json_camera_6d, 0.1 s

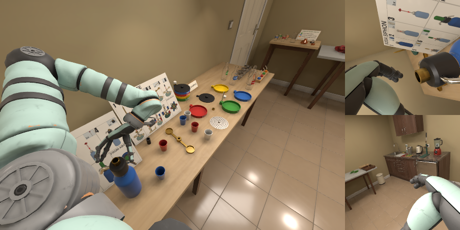R 745 14 -15, 28 -11 95, 95 17 -25, 81, tips 12 -31 89, 18 110 90, 3 110 91. L -177 137 413, -1 97 -23, 100 0 -4, 81, tips 12 10 103, 17 -87 105, 3 -89 106. Base. Head 34 38. Camera 646, -4 -75 -66
{"right": {"position": [0.745, 0.014, -0.015], "rotation": [0.129, -0.979, -0.155, 0.953, 0.166, -0.255], "gripper": 0.081, "thumb": [0.012, -0.031, 0.089], "index": [0.018, 0.110, 0.090], "middle": [0.003, 0.110, 0.091]}, "left": {"position": [-0.177, 0.137, 0.413], "rotation": [0.035, 0.229, 0.973, 0.999, 0.004, -0.037], "gripper": 0.081, "thumb": [0.012, 0.010, 0.103], "index": [0.017, -0.087, 0.105], "middle": [0.003, -0.089, 0.106]}, "base": [0.000, 0.000, 0.000], "head": [0.601, 0.670]}

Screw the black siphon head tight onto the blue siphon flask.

{"right": {"position": [0.745, 0.012, -0.013], "rotation": [0.128, -0.980, -0.155, 0.953, 0.165, -0.255], "gripper": 0.081, "thumb": [0.012, -0.031, 0.089], "index": [0.018, 0.110, 0.089], "middle": [0.003, 0.110, 0.091]}, "left": {"position": [-0.177, 0.136, 0.415], "rotation": [0.035, 0.229, 0.973, 0.999, 0.004, -0.037], "gripper": 0.081, "thumb": [0.012, 0.010, 0.103], "index": [0.017, -0.089, 0.104], "middle": [0.003, -0.089, 0.106]}, "base": [-0.005, -0.004, 0.022], "head": [0.600, 0.670]}
